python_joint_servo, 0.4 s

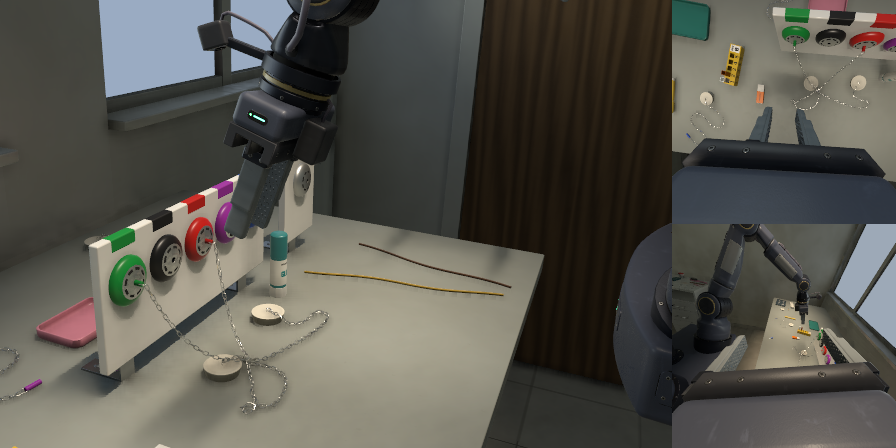R joints 21 10 13 97 54 93 53, 390 -125 453, -10 98 -19, 95 15 29, 110. L joints -1 16 -21 99 -22 42 0, 486 392 226, 29 13 -95, 13 -99 -10, 33. Torso joints 538. Camera 130 879 444, 45 -83 -35, -87 -49 4
right.servo_j([0.370, 0.174, 0.223, 1.697, 0.946, 1.628, 0.930])
right.gripper.move(0.110)
left.servo_j([-0.022, 0.285, -0.359, 1.729, -0.381, 0.738, -0.002])
left.gripper.move(0.033)
torso.move(0.538)

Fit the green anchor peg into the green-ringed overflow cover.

finish()
